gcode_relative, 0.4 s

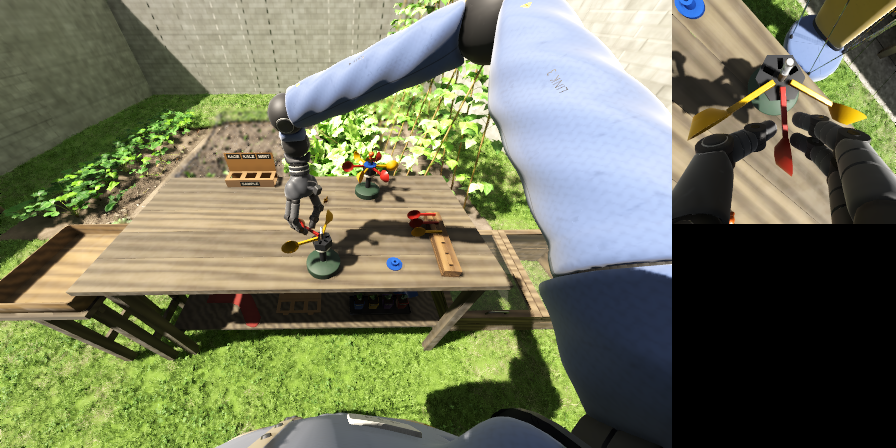R 681 66 979, -27 -4 -96, -63 76 15, 18, tips 0 -21 177, 15 20 178, -15 19 178. Base. Camera 140 -7 1509, 72 -3 -70, -5 -100 0

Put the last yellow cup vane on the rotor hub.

G91 G1 X0.9 Y-4.0 Z34.6 A0.0 B0.0 C0.3 S17.7
